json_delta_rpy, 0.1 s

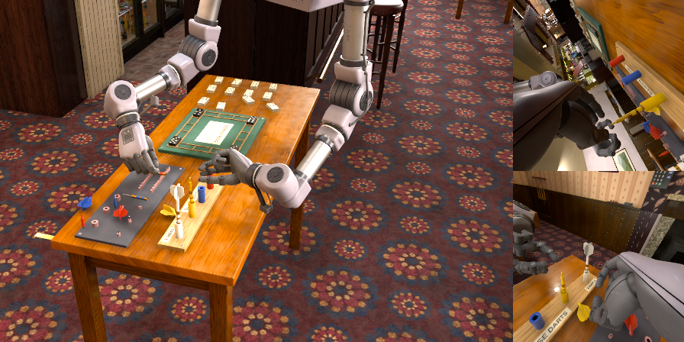R 437 -69 131, -29 34 -89, 72 70 3, 6, tips 16 32 108, 22 61 110, 5 44 74, -11 40 66, -27 38 59. L 367 42 140, 70 -70 -17, 70 71 -1, 21, tips 15 -29 125, 22 -65 125, 5 -65 126, -11 -40 66, -27 -37 59. Base. Camera 1217 1006 940, -63 -58 -52, -69 73 2

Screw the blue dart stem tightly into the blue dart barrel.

{"right": {"position": {"x": 0.3, "y": -14.8, "z": -13.0}, "rotation": {"roll": -2.8, "pitch": -1.5, "yaw": -4.1}}, "left": {"position": {"x": -1.4, "y": 9.1, "z": 5.8}, "rotation": {"roll": -0.5, "pitch": 3.7, "yaw": 3.5}}}
